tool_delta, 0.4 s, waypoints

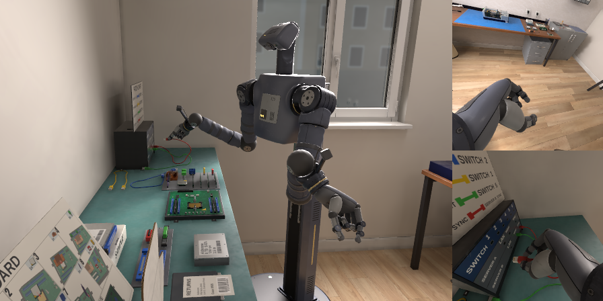R -308 414 1894, -74 67 1, 2 0 100, 1, tips 14 34 124, 16 56 126, 6 45 63, -10 43 56, -22 42 51. L 305 408 767, -2 70 -72, -97 -19 -16, 17, tips 15 -24 124, 15 -69 125, 6 -43 74, -9 -40 65, -22 -39 59. Base. Camera 577, 0 25 97, 100 -1 0

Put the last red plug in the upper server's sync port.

R524663517506500493499t505534484i507465481r500499500l500500500 L500500500500500500499t500500500i500500500m500500500r500500499l500500500 B500500500
